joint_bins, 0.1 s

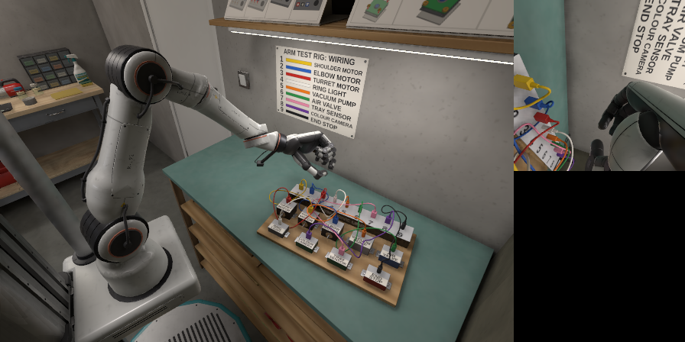R joints -14 23 115 -123 53 53, 720 -46 180, 27 -84 -47, 95 30 3, 10, tips 24 44 154, 25 89 157, 9 61 106, -14 57 94, -30 55 84. Torso joints 579. Base. Camera 162 -526 731, 39 70 -60, 85 -53 -7

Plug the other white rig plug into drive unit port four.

125 126 129 132 130 125 36 128 123 129 128 132 128 128 128 128 128 128 128 128 128 128 128 128 128 128
